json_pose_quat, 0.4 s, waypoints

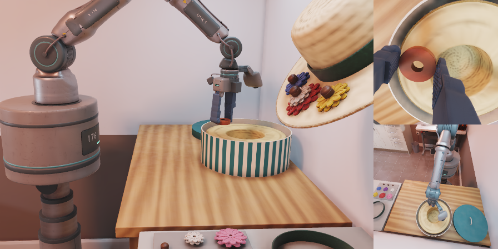R 649 68 166, 0 -1 -100, 61 79 -1, 53. Base. Camera 734 -1193 467, -17 95 -25, 98 18 1
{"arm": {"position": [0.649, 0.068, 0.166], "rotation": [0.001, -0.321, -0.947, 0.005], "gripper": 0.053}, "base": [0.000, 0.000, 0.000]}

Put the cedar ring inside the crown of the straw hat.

{"arm": {"position": [0.720, 0.134, 0.155], "rotation": [-0.003, -0.153, -0.988, 0.002], "gripper": 0.042}}
